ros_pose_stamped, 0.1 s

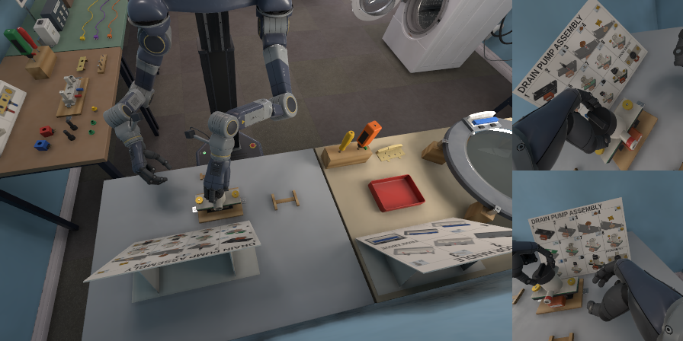R 487 -258 151, 27 68 -68, 93 -38 -1, 35, tips 14 22 124, 24 71 125, 6 72 125, -10 40 66, -21 39 59. L 582 -92 147, 0 1 -100, -91 42 1, 50, tips 16 -14 124, 24 -80 125, 6 -79 125, -10 -42 56, -22 -41 51. Base. Camera 940 -49 863, -49 13 -86, 21 98 3
right_pose: {position: {x: 0.4872, y: -0.2578, z: 0.1506}, orientation: {x: -0.762, y: -0.511, z: -0.328, w: 0.225}}
right_gripper: {position: 0.0349}
right_thumb: {thumb_x: 0.0144, thumb_y: 0.0217, thumb_z: 0.1240}
right_index: {index_x: 0.0237, index_y: 0.0713, index_z: 0.1250}
right_middle: {middle_x: 0.0062, middle_y: 0.0719, middle_z: 0.1251}
right_ring: {ring_x: -0.0097, ring_y: 0.0403, ring_z: 0.0658}
right_little: {little_x: -0.0214, little_y: 0.0394, little_z: 0.0592}
left_pose: {position: {x: 0.5824, y: -0.0923, z: 0.1471}, orientation: {x: -0.540, y: 0.842, z: 0.005, w: 0.002}}
left_gripper: {position: 0.0503}
left_thumb: {thumb_x: 0.0158, thumb_y: -0.0142, thumb_z: 0.1241}
left_index: {index_x: 0.0237, index_y: -0.0801, index_z: 0.1253}
left_middle: {middle_x: 0.0065, middle_y: -0.0789, middle_z: 0.1251}
left_ring: {ring_x: -0.0103, ring_y: -0.0420, ring_z: 0.0560}
left_little: {little_x: -0.0216, little_y: -0.0414, little_z: 0.0511}
base: {forward: 0.0000, left: 0.0000, turn_left: 0.000}

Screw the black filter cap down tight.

right_pose: {position: {x: 0.4873, y: -0.2578, z: 0.1507}, orientation: {x: -0.762, y: -0.512, z: -0.327, w: 0.224}}
right_gripper: {position: 0.0354}
right_thumb: {thumb_x: 0.0145, thumb_y: 0.0220, thumb_z: 0.1239}
right_index: {index_x: 0.0236, index_y: 0.0721, index_z: 0.1257}
right_middle: {middle_x: 0.0060, middle_y: 0.0727, middle_z: 0.1251}
right_ring: {ring_x: -0.0098, ring_y: 0.0410, ring_z: 0.0658}
right_little: {little_x: -0.0212, little_y: 0.0393, little_z: 0.0586}
left_pose: {position: {x: 0.5818, y: -0.0927, z: 0.1476}, orientation: {x: -0.341, y: 0.940, z: -0.001, w: -0.001}}
left_gripper: {position: 0.0359}
left_thumb: {thumb_x: 0.0170, thumb_y: -0.0376, thumb_z: 0.1202}
left_index: {index_x: 0.0226, index_y: -0.0679, index_z: 0.1244}
left_middle: {middle_x: 0.0064, middle_y: -0.0690, middle_z: 0.1230}
left_ring: {ring_x: -0.0105, ring_y: -0.0421, ring_z: 0.0556}
left_little: {little_x: -0.0210, little_y: -0.0409, little_z: 0.0515}
base: {forward: 0.0000, left: -0.0001, turn_left: 0.000}
